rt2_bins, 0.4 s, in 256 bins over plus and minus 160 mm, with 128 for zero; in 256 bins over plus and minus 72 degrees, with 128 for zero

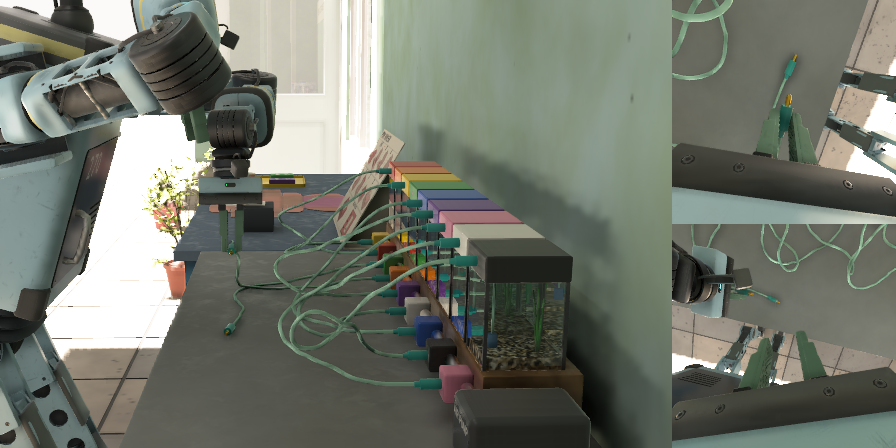R 284 -138 1173, 19 10 -98, 44 -90 -1, 30. L 328 -2 963, 1 -19 -98, -100 -1 -1, 12. Base. Camera 419 -1527 1294, 6 98 -19, 100 -6 1

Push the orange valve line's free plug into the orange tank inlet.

0 128 128 128 128 128 128 185 154 200 167 126 128 163 255 128 128 128
